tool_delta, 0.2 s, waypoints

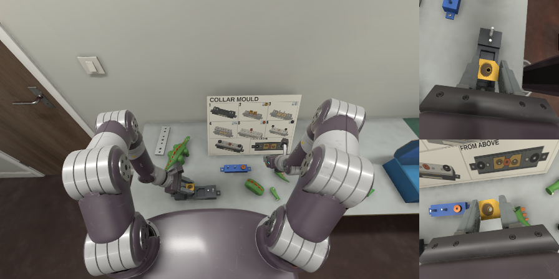R 294 786 427, -7 81 58, 99 1 10, 37. L -89 818 297, 68 73 1, 3 -1 -100, 37. Base. Camera 919, 0 82 57, 100 0 0

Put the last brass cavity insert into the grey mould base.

R500500499500500500464 L486499515500500500490 B500500500
